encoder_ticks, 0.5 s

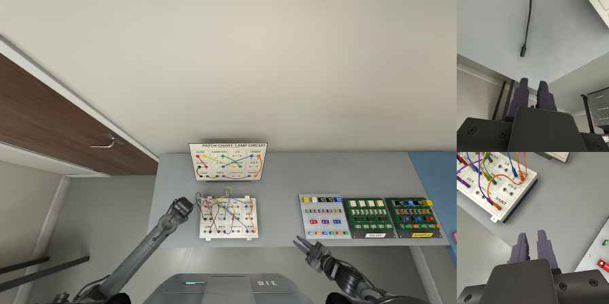R joints -51 80 -50 115 32 5 27, 84 -324 205, 45 46 -77, 71 -70 0, 17. L joints -22 28 -31 109 0 -100 -24, 186 270 151, -21 39 -90, -88 -48 0, 17. Torso joints 728. Base. Head 0 69. Camera 216 0 1015, 36 0 -93, 0 -100 0
1473,2957,1483,3355,2412,2100,2354,17,1803,2365,1695,3289,2046,909,1776,17,728,0,0,2048,2047,2830

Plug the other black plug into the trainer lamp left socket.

1473,2956,1483,3354,2411,2100,2354,17,1965,2340,1546,2988,2012,1005,1829,17,728,0,0,2048,2047,2830
